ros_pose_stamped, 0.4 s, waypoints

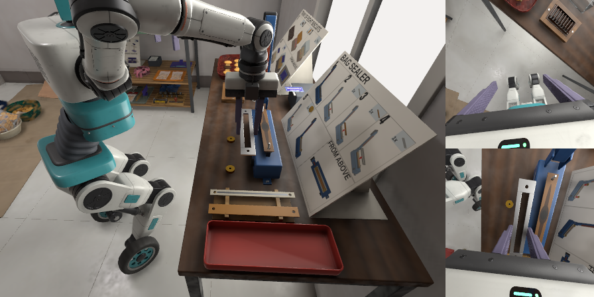R 304 -515 100, 1 0 -100, 72 -70 1, 39. L 373 6 210, 0 0 -100, 0 -100 0, 128. Base. Camera -115 -870 504, 51 55 -66, 74 -67 1
right_pose: {position: {x: 0.3045, y: -0.5149, z: 0.1001}, orientation: {x: 0.921, y: 0.389, z: 0.004, w: 0.002}}
right_gripper: {position: 0.0392}
left_pose: {position: {x: 0.3730, y: 0.0061, z: 0.2100}, orientation: {x: 1.000, y: 0.000, z: -0.001, w: 0.001}}
left_gripper: {position: 0.1280}
base: {forward: 0.0000, left: 0.0000, turn_left: 0.000}

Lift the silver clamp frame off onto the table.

right_pose: {position: {x: 0.2327, y: -0.4765, z: 0.0569}, orientation: {x: 0.921, y: 0.389, z: 0.001, w: -0.001}}
right_gripper: {position: 0.0280}
left_pose: {position: {x: 0.3728, y: 0.0061, z: 0.2100}, orientation: {x: 1.000, y: 0.000, z: 0.000, w: 0.000}}
base: {forward: -0.0001, left: 0.0000, turn_left: 0.000}
